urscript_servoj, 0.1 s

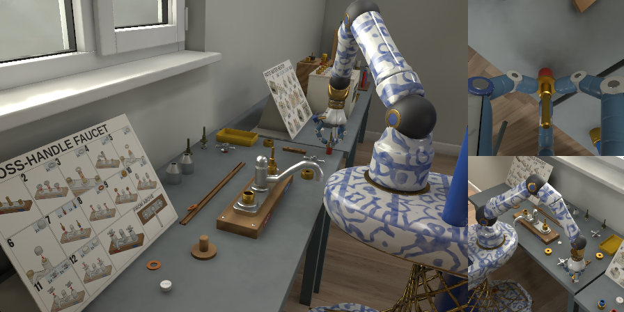R joints 48 45 -20 97 21 40 -8, 287 -438 37, 0 -1 -100, 33 -94 1, 22, tips 0 -19 133, 17 10 132, -17 10 133. Torso joints 477. Base. Camera 127 1008 556, 33 -86 -38, -93 -37 5
servoj([0.8412, 0.7903, -0.3423, 1.6992, 0.3706, 0.7065, -0.1413])
rq_move(215)
set_thumb([0.000, -0.019, 0.133])
set_index([0.017, 0.010, 0.132])
set_middle([-0.017, 0.010, 0.133])
set_torso([0.477])
set_base([0.000, 0.000, 0.0000])

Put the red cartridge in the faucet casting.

rq_move(228)
set_thumb([0.000, -0.015, 0.133])
set_index([0.013, 0.007, 0.132])
set_middle([-0.013, 0.008, 0.133])
